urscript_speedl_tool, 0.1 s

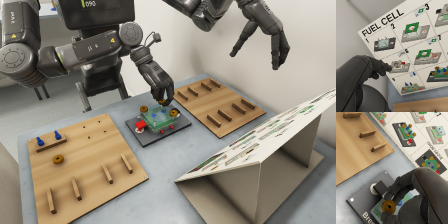R -11 383 526, 1 100 1, 80 0 -60, 17, tips 16 31 124, 24 63 125, 6 63 126, -10 41 58, -22 40 52. L 242 211 490, -1 100 0, -80 0 59, 96, tips 15 12 123, 21 -106 124, 4 -106 125, -13 -107 122, -28 -105 102. Base. Camera 446, 2 64 77, 100 -3 0

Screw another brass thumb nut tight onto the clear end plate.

speedl(in_tool([0.003, 0.004, 0.001, -0.01, 0.02, 2.08]), a=5) # right
rq_move(249) # right
set_thumb([-0.008, -0.023, 0.014]) # right
set_index([0.000, 0.000, 0.000]) # right
set_middle([0.002, 0.014, 0.006]) # right
set_ring([0.000, 0.000, 0.000]) # right
set_little([0.000, 0.000, 0.000]) # right
speedl(in_tool([-0.003, -0.003, 0.002, 0.00, 0.00, 0.00]), a=5) # left
rq_move(0) # left
set_thumb([0.000, 0.000, 0.000]) # left
set_index([0.000, 0.000, 0.000]) # left
set_middle([0.000, 0.000, 0.000]) # left
set_ring([0.000, 0.000, 0.000]) # left
set_little([0.000, 0.000, 0.000]) # left
set_base([0.000, 0.000, 0.00])
